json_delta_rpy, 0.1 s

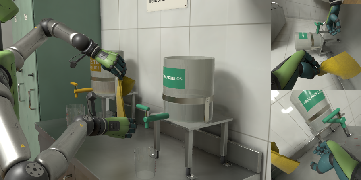R 498 -103 147, 41 86 -30, 90 -43 0, 30, tips 15 26 124, 21 69 125, 4 72 125, -12 73 122, -27 75 109. L 539 63 308, 68 22 -70, -31 95 0, 0, tips 15 -37 125, 21 -51 126, 4 -49 126, -12 -47 122, -27 -49 109. Camera 175 -1169 481, 33 93 -18, 94 -33 -1

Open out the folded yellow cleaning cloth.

{"right": {"grip": 0.38}, "left": {"position": {"x": 0.1, "y": -0.3, "z": 0.3}}}
